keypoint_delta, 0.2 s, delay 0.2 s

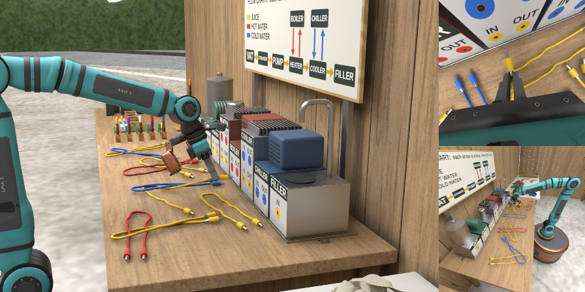R -21 464 1481, 40 92 -4, 9 -9 -99, 8. Base. Camera 536, 0 24 97, 100 1 0

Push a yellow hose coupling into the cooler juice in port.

R523512502501498504505499521
